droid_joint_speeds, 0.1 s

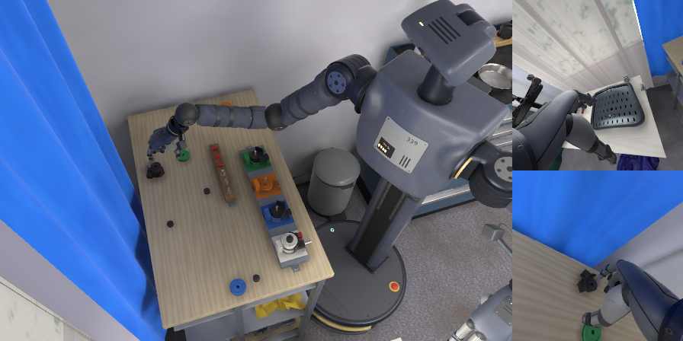R joints 12 34 25 85 18 -74 10, 500 -601 92, -1 -1 -100, 81 -59 0, 50, tips 15 2 124, 15 91 126, 7 43 74, -10 40 66, -21 39 60. L joints 79 96 -47 134 90 -83 39, 380 360 400, 0 0 -100, -100 0 0, 96, tips 15 12 123, 21 -106 124, 4 -106 125, -13 -107 122, -28 -104 102. Torso joints 845. Base. Camera 809 235 1199, -38 -43 -82, -75 66 0

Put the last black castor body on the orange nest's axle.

[0.44, -0.01, -0.16, -0.54, -0.34, 0.12, 0.31, 0.48, 0.000, 0.000, 0.000, 0.000, 0.000, 0.000, 0.000, 0.000, 0.000, 0.000, 0.000, 0.000, 0.000, 0.000, 0.000, 0.00, -0.01, 0.00, 0.00, 0.00, -0.01, 0.01, 0.00, 0.000, 0.000, 0.000, 0.000, 0.000, 0.000, 0.000, 0.000, 0.000, 0.000, 0.000, 0.000, 0.000, 0.000, 0.000, 0.000, 0.000, 0.000, 0.00]
